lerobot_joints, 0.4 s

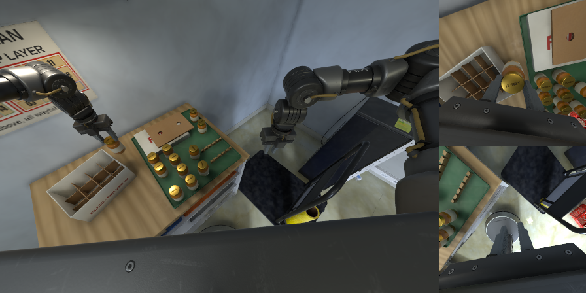R joints 98 37 -107 122 -76 -1 -6, 441 -239 222, 0 0 -100, 0 -100 0, 22. L joints 102 47 -122 79 -69 12 -49, 565 457 208, 0 0 -100, 15 -99 0, 45. Torso joints 823. Base. Head -5 55. Camera 123 -5 728, 57 -5 -82, -8 -100 0
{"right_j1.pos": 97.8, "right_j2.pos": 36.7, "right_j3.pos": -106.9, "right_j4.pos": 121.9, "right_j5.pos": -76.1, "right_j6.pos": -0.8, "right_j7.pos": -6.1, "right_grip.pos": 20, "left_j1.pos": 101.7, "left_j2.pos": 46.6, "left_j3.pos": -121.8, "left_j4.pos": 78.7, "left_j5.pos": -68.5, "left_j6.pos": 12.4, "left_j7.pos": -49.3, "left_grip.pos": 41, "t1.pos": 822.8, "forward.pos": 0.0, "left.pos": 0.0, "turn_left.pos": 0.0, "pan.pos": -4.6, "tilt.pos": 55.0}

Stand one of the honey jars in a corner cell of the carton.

{"right_j1.pos": 97.8, "right_j2.pos": 36.8, "right_j3.pos": -106.9, "right_j4.pos": 121.9, "right_j5.pos": -76.1, "right_j6.pos": -0.9, "right_j7.pos": -6.2, "right_grip.pos": 20, "left_j1.pos": 102.8, "left_j2.pos": 52.7, "left_j3.pos": -124.9, "left_j4.pos": 71.8, "left_j5.pos": -68.8, "left_j6.pos": 14.8, "left_j7.pos": -62.0, "left_grip.pos": 31, "t1.pos": 822.9, "forward.pos": 0.1, "left.pos": 0.0, "turn_left.pos": 0.0, "pan.pos": -4.7, "tilt.pos": 55.0}
